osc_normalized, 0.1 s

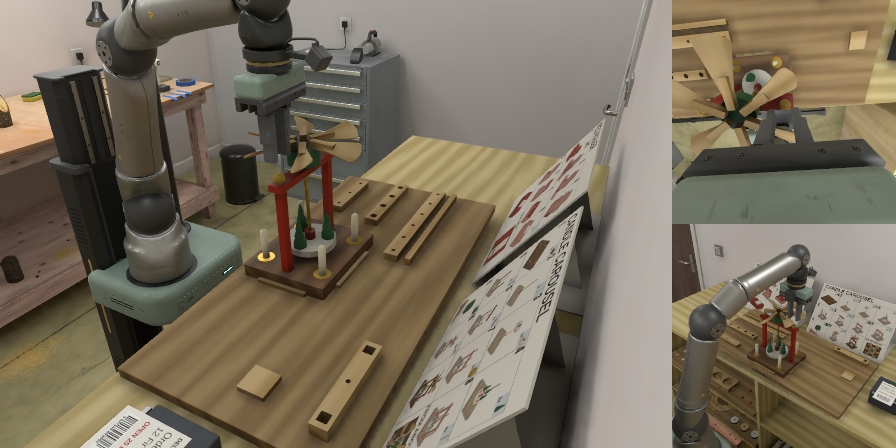R 478 -99 1115, 0 3 -100, 0 -100 -3, 23. Base. Camera 903 -687 1381, -42 77 -48, 88 48 -1

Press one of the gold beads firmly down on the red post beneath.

[0.000, 0.003, -0.065, 0.000, 0.000, 0.000, 0.58, 0.000, 0.000, 0.000]
